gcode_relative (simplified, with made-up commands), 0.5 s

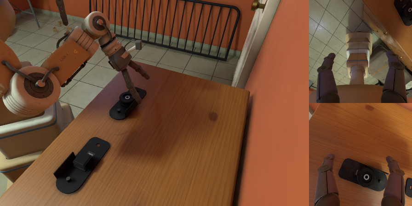R 469 -292 60, 46 -38 -80, -48 -86 14, 126, tips 0 -75 146, 0 75 146. L 282 -37 240, 0 0 -100, 0 -100 0, 126, tips 0 75 146, 0 -74 147. Camera 308 -800 509, 27 66 -70, 93 -36 1

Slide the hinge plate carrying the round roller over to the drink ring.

T1 G91 G1 X25.8 Y-0.6 Z64.9 A-3.9 B-6.7 C2.3 S126.1
